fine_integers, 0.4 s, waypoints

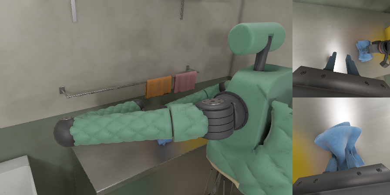R 718 -123 23, 0 0 -100, 12 99 0, 24. L 723 119 212, 42 -28 -86, -40 -91 10, 30. Base. Camera -270 881 948, 70 -59 -40, -64 -77 3
71837,-12254,2337,1896,31326,69,2417,72315,11867,21158,27933,-5483,7219,3026,0,0,0

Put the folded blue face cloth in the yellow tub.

71776,-12338,2024,1896,31320,-25,2017,72309,11860,21175,27947,-5493,7211,3026,-3,3,1
